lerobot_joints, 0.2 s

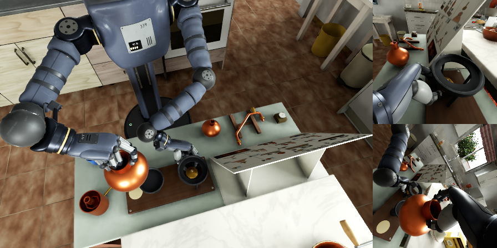R joints 72 44 -35 87 93 -86 -48, 599 -230 315, 33 8 -94, 19 97 15, 49, tips 14 15 124, 24 79 126, 6 78 125, -10 43 56, -22 42 51. L joints 64 -7 -88 66 18 -111 170, 603 -27 34, 64 -2 -77, -2 -100 0, 23, tips 15 -28 124, 24 -66 125, 7 -67 125, -10 -40 66, -21 -39 60. Torso joints 653. Camera 854 -148 834, -46 21 -86, 45 89 -2
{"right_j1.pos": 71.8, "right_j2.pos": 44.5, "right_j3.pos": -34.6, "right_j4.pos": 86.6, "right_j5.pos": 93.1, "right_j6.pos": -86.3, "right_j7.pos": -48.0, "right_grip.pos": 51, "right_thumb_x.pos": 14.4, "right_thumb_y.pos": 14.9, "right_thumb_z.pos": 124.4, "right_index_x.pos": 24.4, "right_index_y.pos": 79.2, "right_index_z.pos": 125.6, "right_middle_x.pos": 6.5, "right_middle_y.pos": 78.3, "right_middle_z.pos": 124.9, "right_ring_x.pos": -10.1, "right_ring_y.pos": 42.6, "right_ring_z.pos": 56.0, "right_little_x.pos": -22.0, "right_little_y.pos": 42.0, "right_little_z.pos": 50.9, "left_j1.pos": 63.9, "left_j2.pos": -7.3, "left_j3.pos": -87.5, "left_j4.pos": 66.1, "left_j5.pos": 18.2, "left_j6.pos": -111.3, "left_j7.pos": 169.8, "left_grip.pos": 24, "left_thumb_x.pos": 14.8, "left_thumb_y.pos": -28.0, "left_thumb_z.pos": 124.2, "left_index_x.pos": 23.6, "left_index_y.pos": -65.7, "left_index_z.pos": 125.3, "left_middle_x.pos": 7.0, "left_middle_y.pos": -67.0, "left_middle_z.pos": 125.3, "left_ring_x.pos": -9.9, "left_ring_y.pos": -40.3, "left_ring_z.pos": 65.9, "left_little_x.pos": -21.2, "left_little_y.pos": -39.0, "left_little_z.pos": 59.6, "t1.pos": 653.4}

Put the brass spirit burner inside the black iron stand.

{"right_j1.pos": 71.9, "right_j2.pos": 44.4, "right_j3.pos": -34.6, "right_j4.pos": 86.4, "right_j5.pos": 93.1, "right_j6.pos": -86.3, "right_j7.pos": -48.0, "right_grip.pos": 35, "right_thumb_x.pos": 16.5, "right_thumb_y.pos": 44.4, "right_thumb_z.pos": 117.3, "right_index_x.pos": 22.7, "right_index_y.pos": 64.2, "right_index_z.pos": 123.5, "right_middle_x.pos": 6.2, "right_middle_y.pos": 65.4, "right_middle_z.pos": 121.2, "right_ring_x.pos": -10.6, "right_ring_y.pos": 42.1, "right_ring_z.pos": 56.5, "right_little_x.pos": -21.6, "right_little_y.pos": 42.0, "right_little_z.pos": 50.9, "left_j1.pos": 64.1, "left_j2.pos": -8.1, "left_j3.pos": -87.2, "left_j4.pos": 63.3, "left_j5.pos": 18.0, "left_j6.pos": -109.3, "left_j7.pos": 168.8, "left_grip.pos": 25, "left_thumb_x.pos": 14.9, "left_thumb_y.pos": -27.9, "left_thumb_z.pos": 124.5, "left_index_x.pos": 23.9, "left_index_y.pos": -66.2, "left_index_z.pos": 125.7, "left_middle_x.pos": 6.7, "left_middle_y.pos": -69.2, "left_middle_z.pos": 126.2, "left_ring_x.pos": -9.9, "left_ring_y.pos": -40.4, "left_ring_z.pos": 65.7, "left_little_x.pos": -20.9, "left_little_y.pos": -39.1, "left_little_z.pos": 59.3, "t1.pos": 653.3}
